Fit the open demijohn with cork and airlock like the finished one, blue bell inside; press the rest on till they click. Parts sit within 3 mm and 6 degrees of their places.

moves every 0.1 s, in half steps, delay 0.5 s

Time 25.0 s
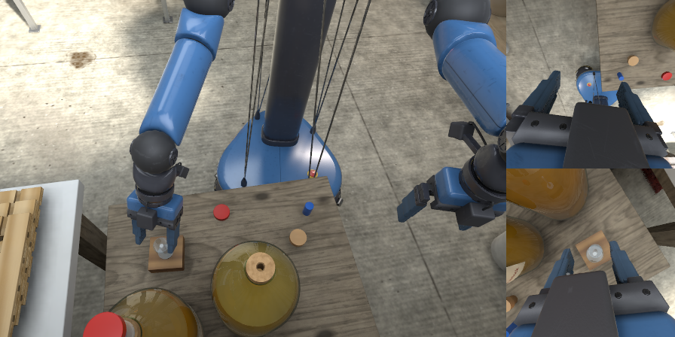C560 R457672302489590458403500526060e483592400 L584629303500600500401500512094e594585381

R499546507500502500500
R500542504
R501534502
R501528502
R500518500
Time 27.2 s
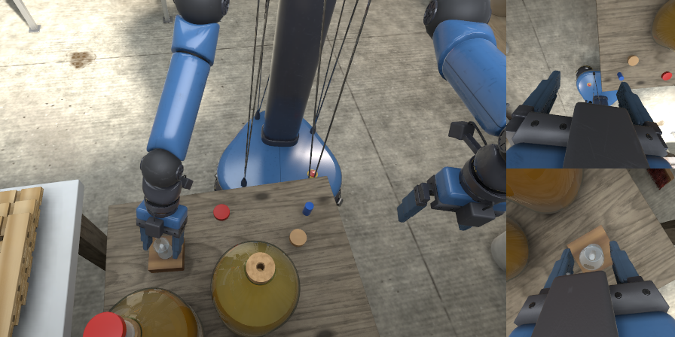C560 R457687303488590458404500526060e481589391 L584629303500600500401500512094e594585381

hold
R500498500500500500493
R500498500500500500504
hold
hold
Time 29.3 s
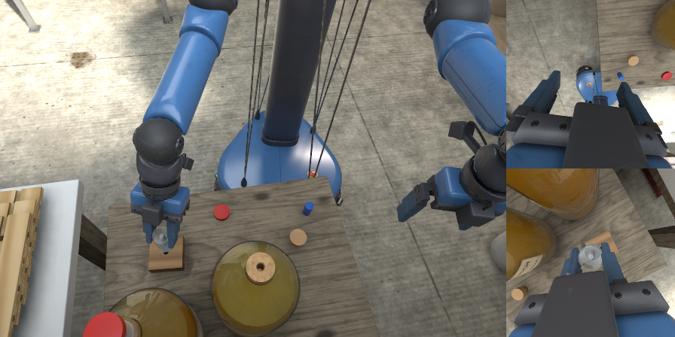C560 R463660300491590457402500520035e485593402 L584629303500600500401500512094e594585381

R543406479499486498500
R543408479501486497500
R545408479500486500500
R547410478500486500500
R551414476500488500500
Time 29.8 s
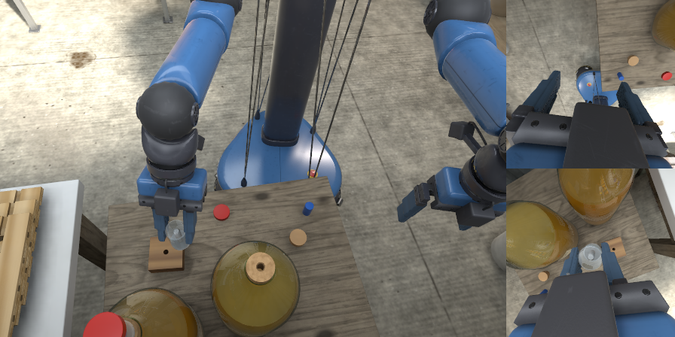C560 R475634294497590457400500507035e487592399 L584629303500600500401500512094e594585381

R560422472500488500500
R569436467500488500500
R576462464500490500500
R573488463500492500500
R550508474
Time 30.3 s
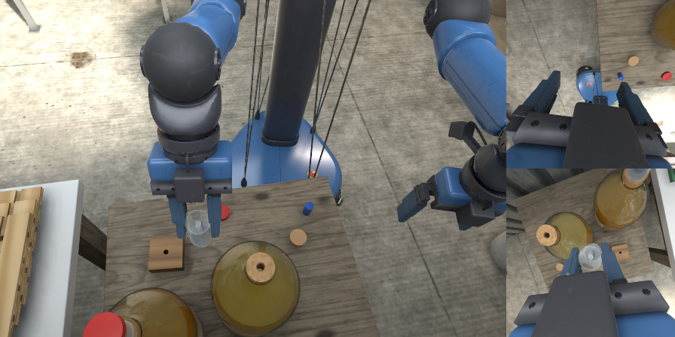C560 R488608288503590457400500494035e489588388 L584629303500600500401500512094e594585381

R525516488499498498500
R508512498
hold
hold
R500500500
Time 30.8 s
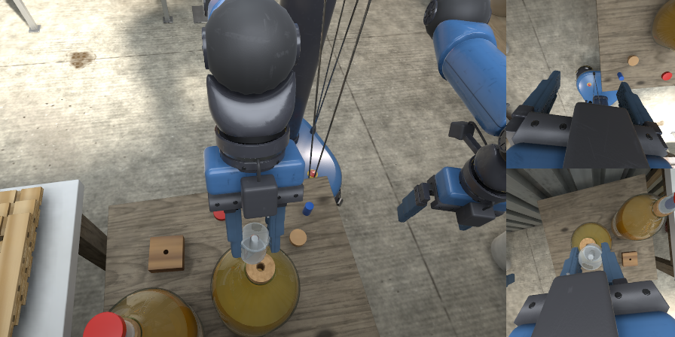C560 R507597279506590457401500485035e496580376 L584629303500600500401500512094e594585381

hold
R501506497
R501512497
R502516499
R500518500
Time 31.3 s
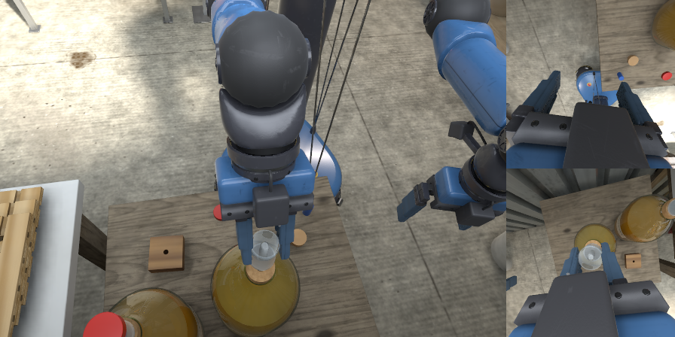C560 R509599278507590457401501485035e497580376 L584629303500600500401500512094e594585381

R500520500
R500522500
R500524500
R500524500
R500524500498500501500
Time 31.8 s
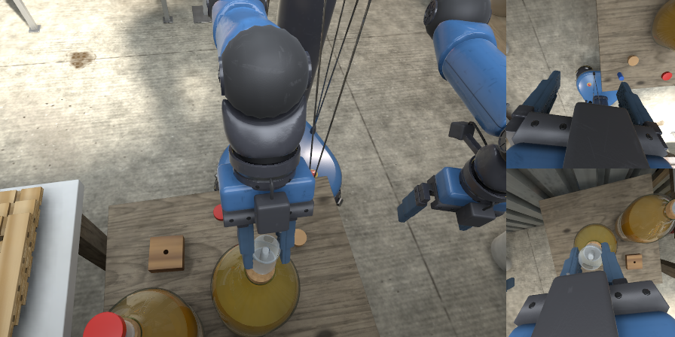C560 R509602278507590457401501485035e497580376 L584629303500600500401500512094e594585381

R500524500
R500520500
R498520501
R500528500
R500534500
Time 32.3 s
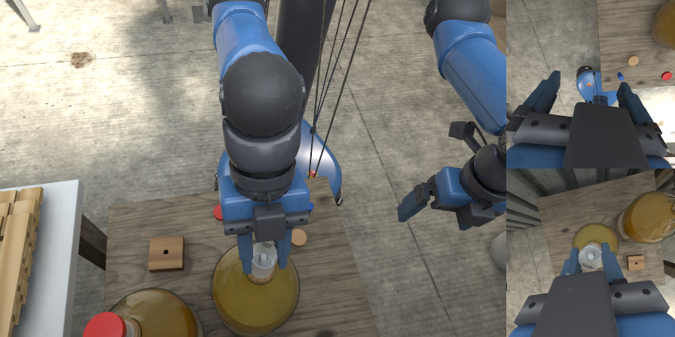C560 R509609278507590457401501485035e497582378 L584629303500600500401500512094e594585381

R499540498
R499546498
hold
hold
hold
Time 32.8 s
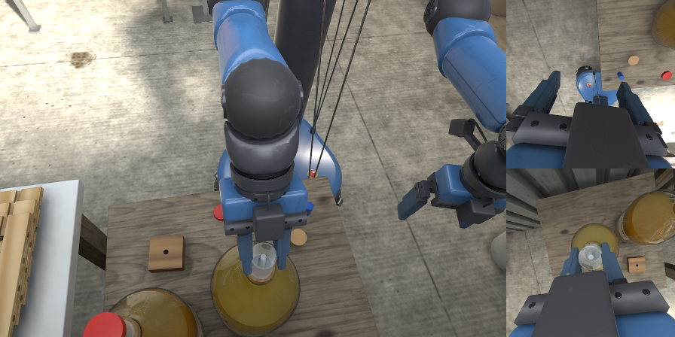C560 R509611278507589455401500485035e497583379 L584629304500600500401500512094e594585381

R500528500
R500510500
R500502500
R500496500
R500494500
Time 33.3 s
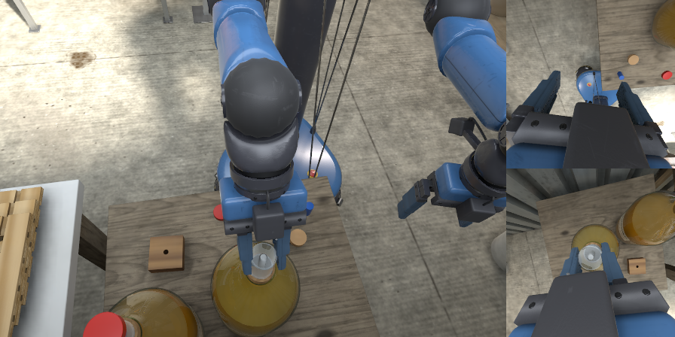C560 R509611278507588454401500485035e497583380 L584629304500600500401500512094e594585381

hold
hold
hold
R500500500500500500500
hold
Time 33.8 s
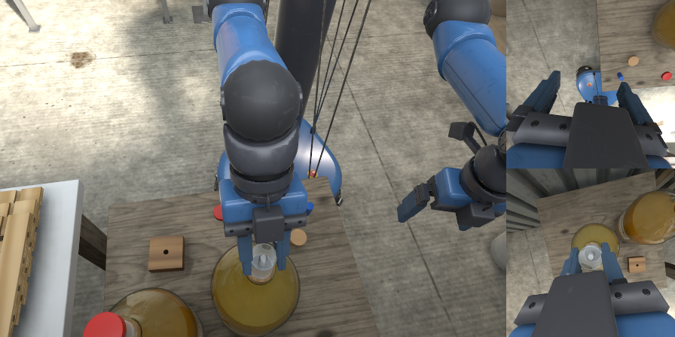C560 R509611278507589456401500485035e497583380 L584629303500600500401500512094e594585381

hold
hold
R500500500500500500515
hold
hold
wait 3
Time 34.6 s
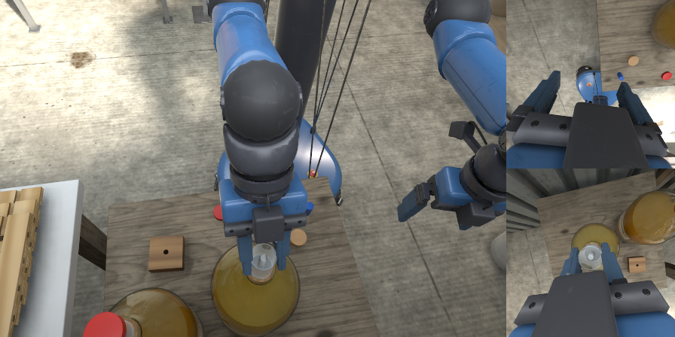C560 R509611278507589456401500484035e497583380 L584629303500600500401500512094e594585381

R500492504 L497504504497500499460
R499476512503500501500 L488516512496502500460
R497462517 L477530522495506503460
R496452524 L462548531491510504500
R490456531 L453564540485514505461
R480474538500502500500 L448570545483516506500
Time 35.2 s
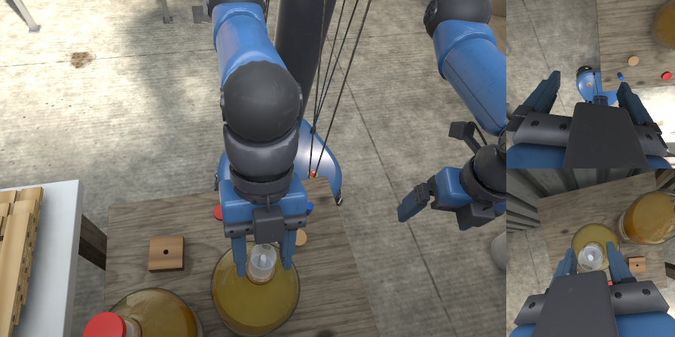C560 R509611278507589456401500485050e497583379 L584629303500600500401500512094e594585381

R469492550500506500500 L446570545481516507500
R458502564500512500500 L445570544479518508500
R448504576500514500500 L448570545479518508500
R446506581500516500500 L448570545479518508500
R446508581498518501500 L446570545478518506500
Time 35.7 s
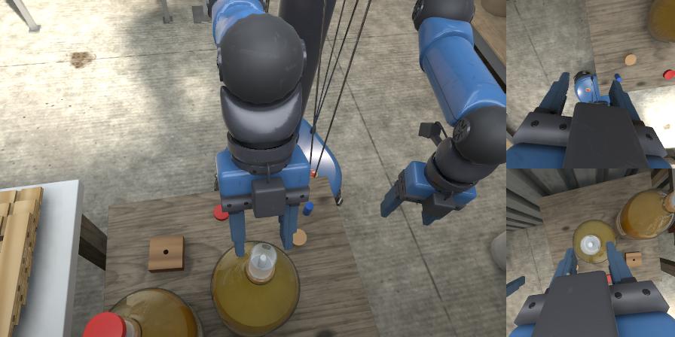C560 R508601283507590457401500485050e497583380 L576640309497600493402499520059e593591392

R445508579498518501500 L446570545480518505500
R445510579500516500500 L448568545483516506500
R448510576501514502500 L449566542486514507500
R454508566501512502500 L457560536489512505500
R466504549500508500500 L475546521493506503500
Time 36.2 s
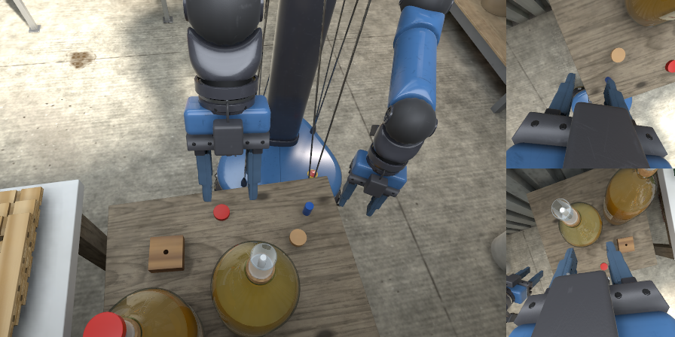C560 R496601301502590456400500495050e493591395 L561660322488596475407498536049e594596411

R479502530500506500500 L489530510496502502500
L496514502
hold
R502500499
hold
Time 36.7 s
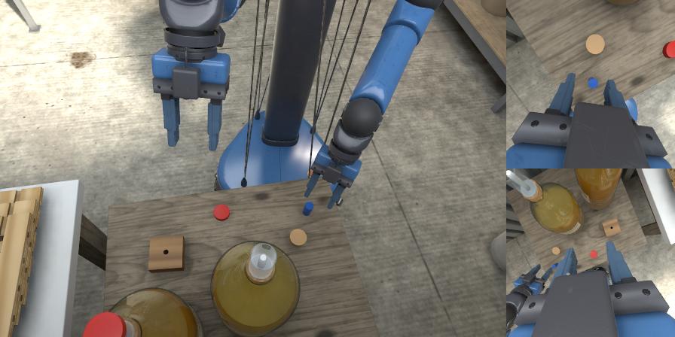C560 R481603322495589455400500510050e490596414 L547679333480591463413500549049e596597420

L500504500
L498518501
L497532499
L496540497
L499542498
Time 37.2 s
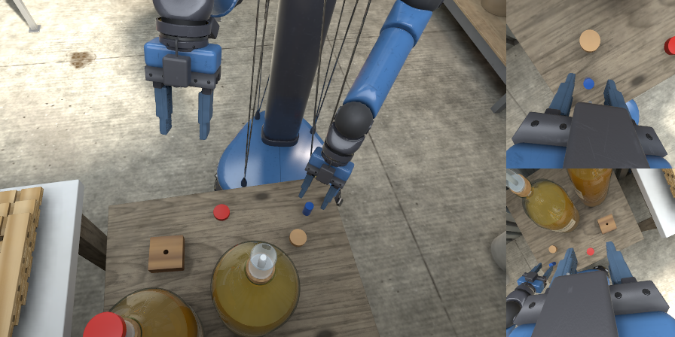C560 R479604326494589455401500512050e490597418 L546683334479590462413501550049e595597420

L500534500501500502500
L501522502
hold
hold
hold
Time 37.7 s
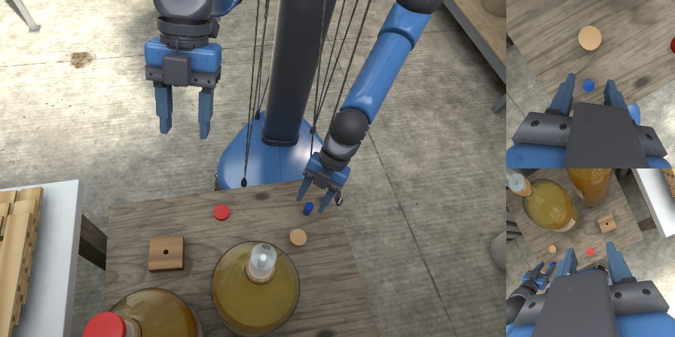C560 R479603326494589455401500512050e490597418 L546689334479590462413501550049e593597416

L500500500
L500500500500500500470
hold
hold
hold
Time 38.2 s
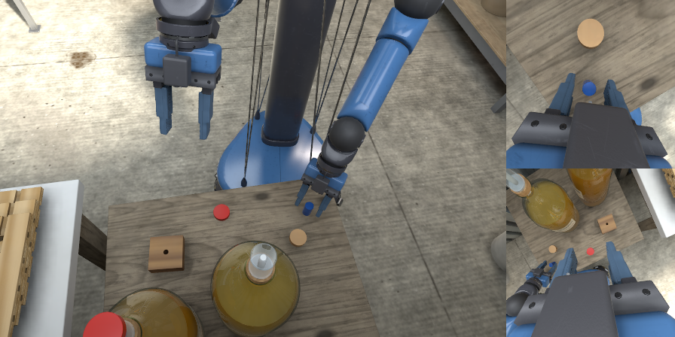C560 R479603326494589455401500512050e490597418 L546694334478590462413500550049e592596413

hold
hold
hold
L500500500500500500496
hold
hold
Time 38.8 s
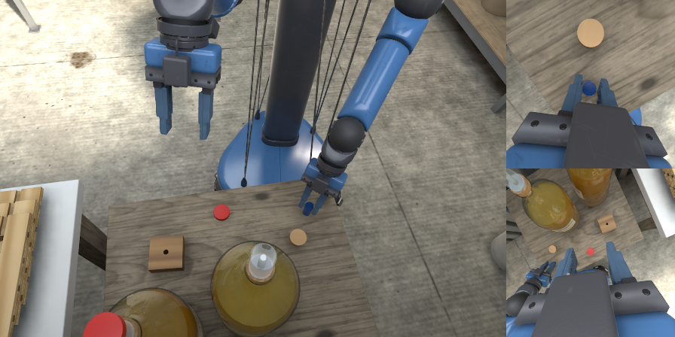C560 R479604326494589455401500512050e490597418 L546694334478590462413500550022e592596413

L500482500
L499460498
L490434487
L480416476
L474408468501500497500
L470408461
L469408457502500499500
L469408459502502499500
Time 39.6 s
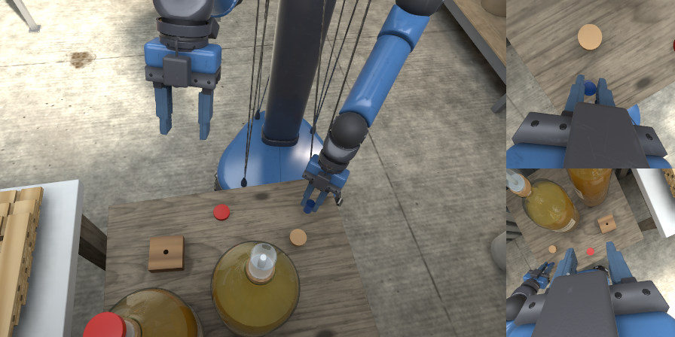C560 R479604326494589455401500512050e490597418 L545688334478590462413500550022e593597416

L470406461
L472406460502500499500
L473406462
L473406462
L473406462
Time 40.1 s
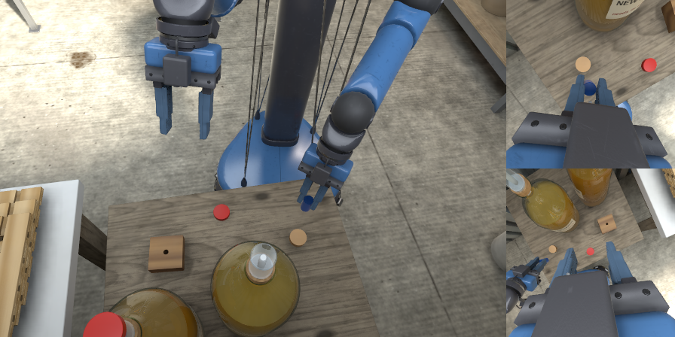C560 R479604326494589455401500512050e490597418 L538663324479590463414500550022e592596414

L476406463
L477404462
L477404462
L477404462
L477406460
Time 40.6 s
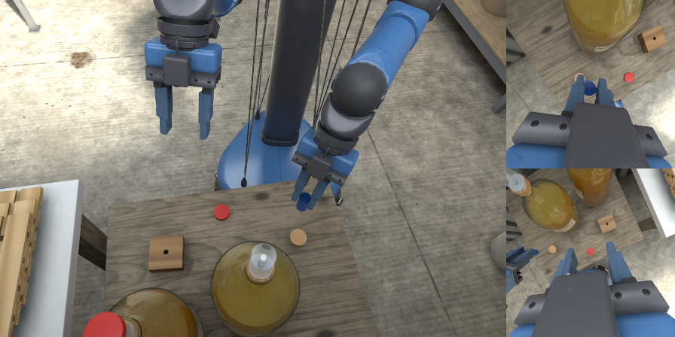C560 R479603326494589455401500512050e490597418 L530636313479591464414500551022e585593403

L475408457498500501500
L472412451
L466422443498500501500
L459436433
L452462427498500501500
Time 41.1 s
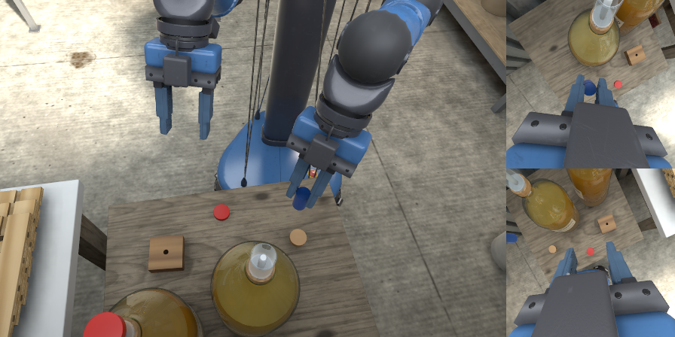C560 R479604326494589455401500512050e490597418 L523610302479591464414500551022e576586389

L451488430
L466508452
L483518477
L495514494
hold
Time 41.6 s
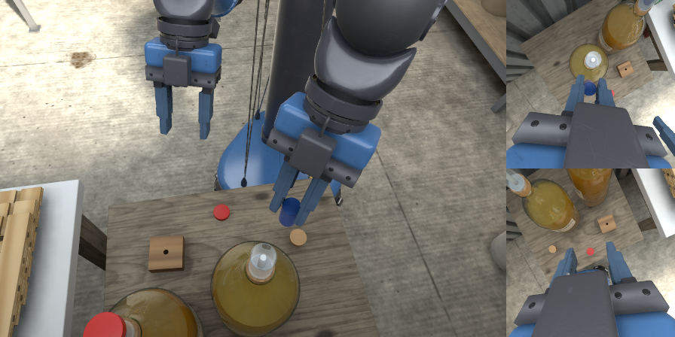C560 R479603326494589455401500512050e490597418 L514589286479590463414500551022e566571372

hold
hold
L499506498
L499512498
L499514498
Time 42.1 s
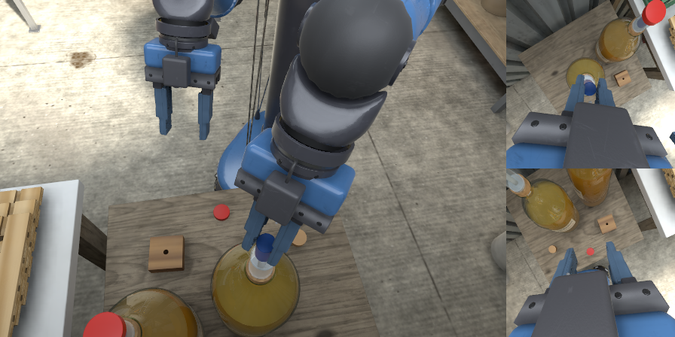C560 R479604326494589455401500512050e490597418 L507591277478590463414500551022e561561364

L502514499
L503518501
L501524502
L498526501
L498524501
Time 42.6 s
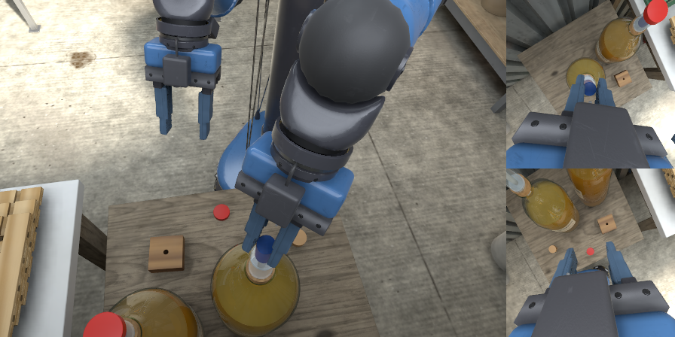C560 R479604326494589455401500512050e490597418 L507593277478590463414500551022e561561365

L501524502
L500522500
L500516500
L500510500
hold
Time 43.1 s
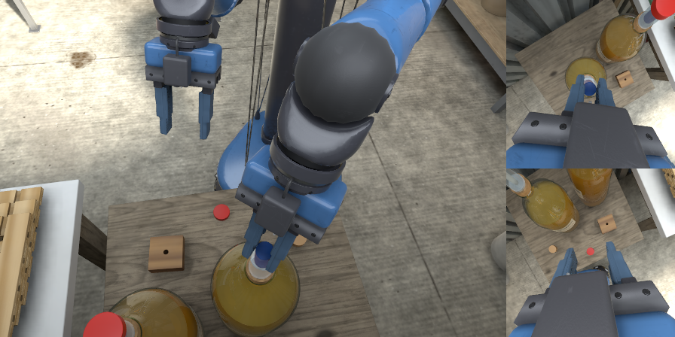C560 R479604326494589455401500512050e490597418 L507599277478590463414500551022e561562365

hold
hold
L501500502
L501500502500500500515
hold
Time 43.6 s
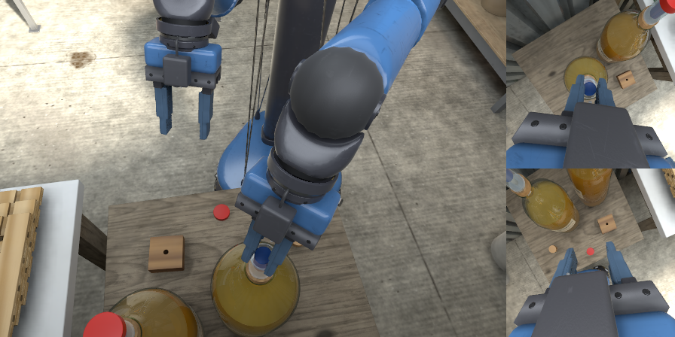C560 R479604326494589455401500512050e490597418 L507603277478590463414500551022e562563366

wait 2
R500502500500500500518 L501496502
R501518502 L505482506
R504536503502498499500 L510470513
R507562506 L523470520500498500500
R510586506500496500500 L539478526500496500500
R512596507 L561486535500494500500
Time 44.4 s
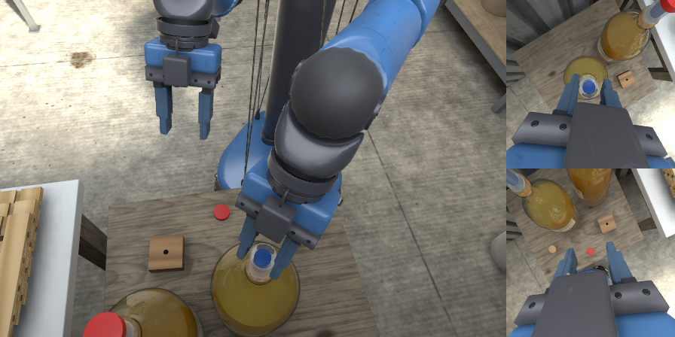C560 R479604326494589455401500512050e490597418 L507603277478590463414500551037e562563366

R512598507500496500500 L582494543500490500500
R512600507500494500500 L593504547500488500500
R513600505500494500500 L595514550501486502500
R512600506500496500500 L595520550500486500500
R512600506500496500500 L594524548502488499500
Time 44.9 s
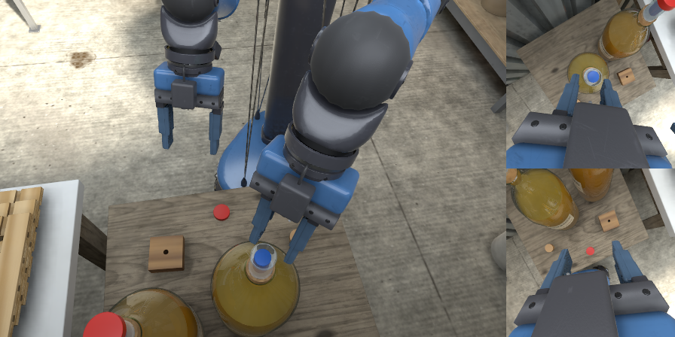C560 R480617327495590456401500510068e491598425 L513597281479590462413500549037e565568369

R512600507500494500500 L591522547502488499500
R512600507 L588520545502490499500
R511600508502496499500 L569516534502492499500
R512600506502496499500 L546510522
R511596504500496500500 L523504511499498498500
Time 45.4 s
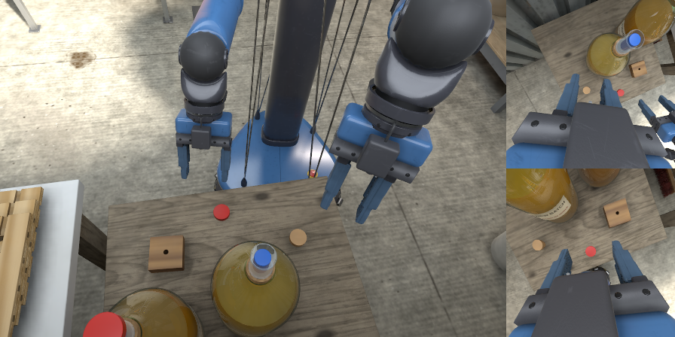C560 R483645328497590456400500506068e492598434 L537599294482590459408500539037e578583382

R509590505500496500500
R507570506
R504544503
R501522502 L500500500
hold
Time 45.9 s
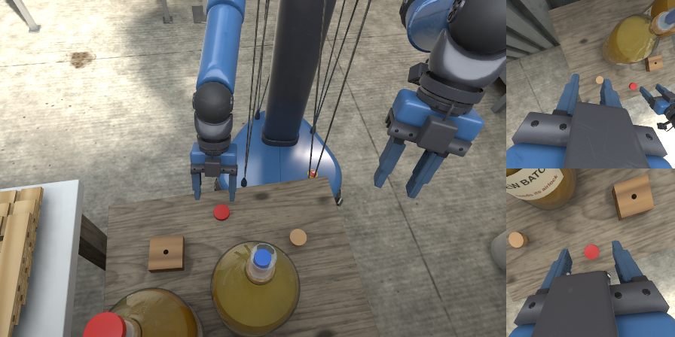C560 R487674330499590457400500502068e492598432 L558603305486590459405499532037e588591394

hold
hold
R501516502
R504534503
R504542503500498500500
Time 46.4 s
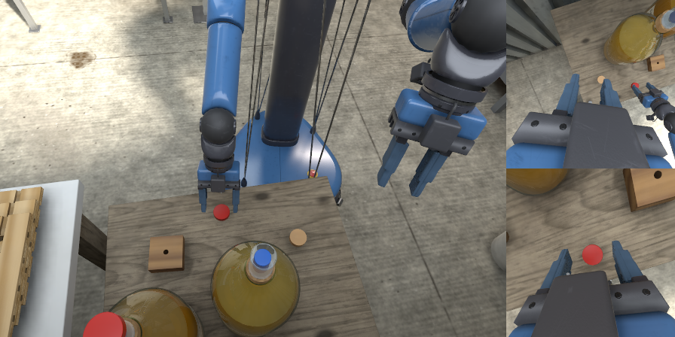C560 R488691331500590457400500500068e491598425 L558604305487590459405500531037e588591395

R503542501
R501538502
R501526502
R501512502
hold
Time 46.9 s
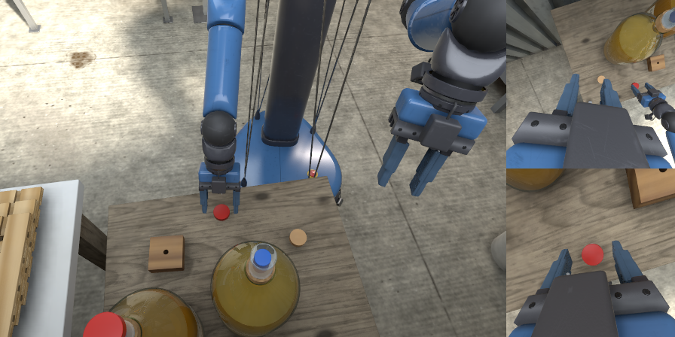C560 R489695331500590457400500500068e491597423 L558604305487590459405500531037e588591395

R500500500
hold
hold
R500500500500500500471
hold
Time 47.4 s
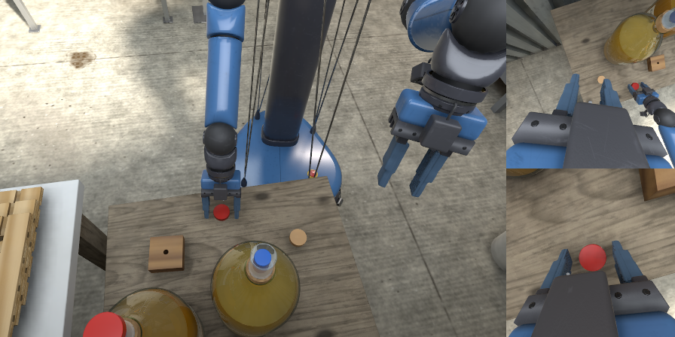C560 R489703332500590457400500500068e491597417 L558604305486590459405500531037e589591395

hold
R500498500
hold
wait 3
R500500500500500500494
hold
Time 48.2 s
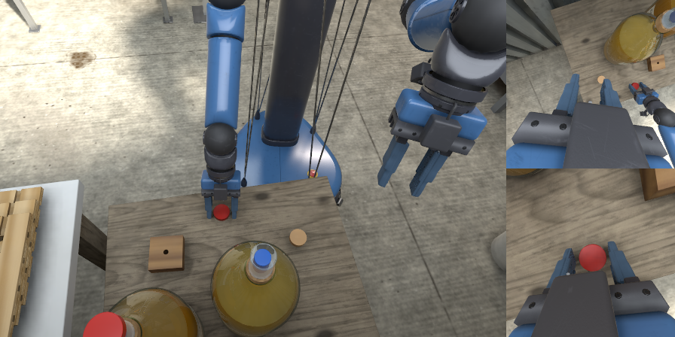C560 R489703331500590457400500500047e491597416 L558604305486590459405500531037e589591395

hold
R500480500
R500458500
R504436489
R508414479498498501500
R511404468
R514404464500498500500
R513404463500496500500
R513404463
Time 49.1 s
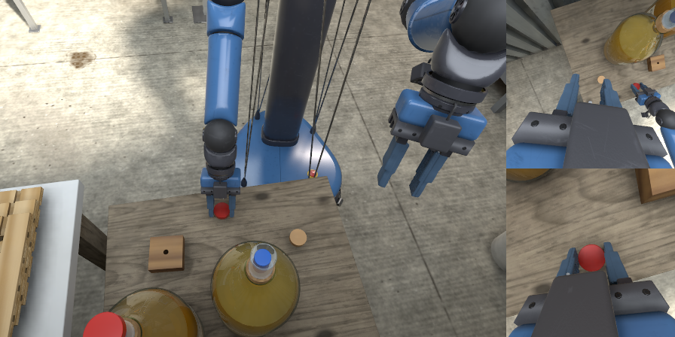C560 R489699331500590457400500499043e491597421 L558604305486590459405500531037e589591395

R515402462500498500500
R513402463500496500500
R513402463499496498500
R514404464499496498500
R514402464500496500500
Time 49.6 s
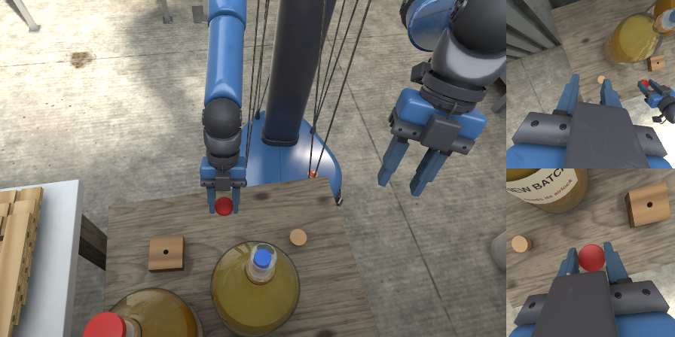C560 R492673323501590456400500497043e492598426 L558604305486590459405500531037e588591395

R512402465500496500500
R513402467500496500500
R513402467500496500500
R515402466500496500500
R514404464501496502500
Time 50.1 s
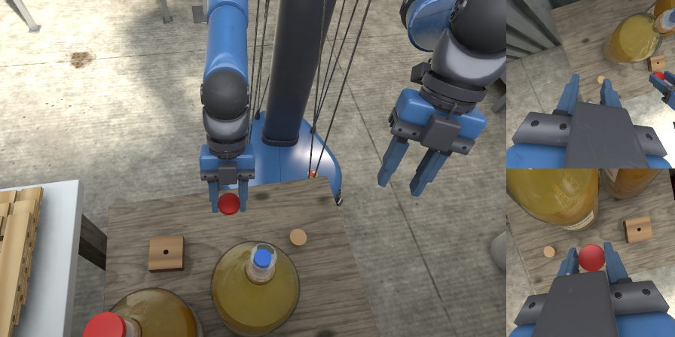C560 R496646313503590456400500494043e492597419 L558604305486590459405500531037e589591395

R515406462501496502500
R519406456500496500500
R523416445500496500500
R525430433500496500500
R527456423500496500500
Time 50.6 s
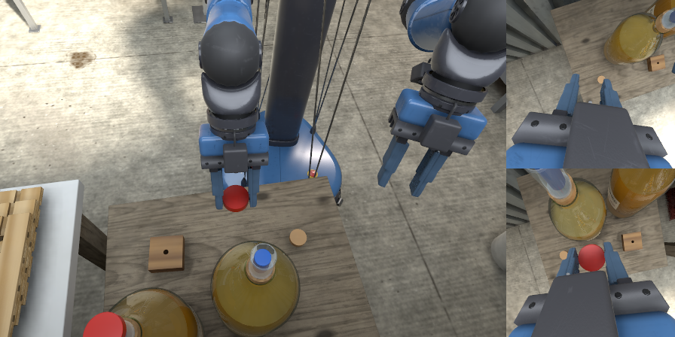C560 R500618304505590456400500490043e493594404 L558604305487590459405500531037e588591395

R526480424
R519500447500498500500
R509514473
R501512493
hold
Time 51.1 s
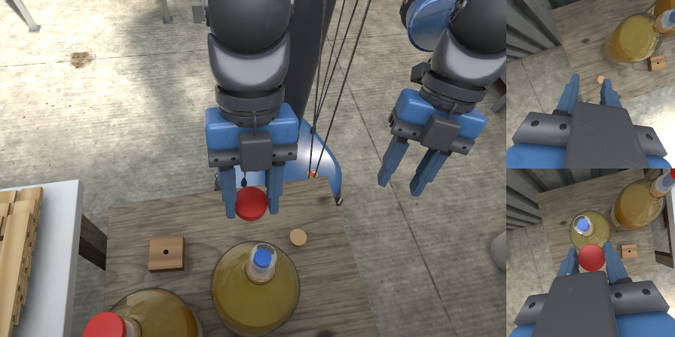C560 R505594290505590456401499486043e496585382 L558604305487590459405500531037e588591395

R499500503
hold
hold
hold
R499514498
